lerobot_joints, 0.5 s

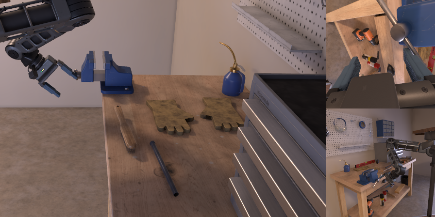R joints 28 103 -122 127 54 -98 60, 787 24 903, 53 -53 -66, 47 -46 75, 91. Torso joints 304. Camera -251 -1123 1571, 75 50 -44, 58 -81 8
{"j1.pos": 27.5, "j2.pos": 103.2, "j3.pos": -122.3, "j4.pos": 127.3, "j5.pos": 53.9, "j6.pos": -98.2, "j7.pos": 59.8, "grip.pos": 97, "t1.pos": 303.5}

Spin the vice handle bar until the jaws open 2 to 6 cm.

{"j1.pos": 18.4, "j2.pos": 100.8, "j3.pos": -119.8, "j4.pos": 111.5, "j5.pos": 57.2, "j6.pos": -97.4, "j7.pos": 53.8, "grip.pos": 100, "t1.pos": 303.9}
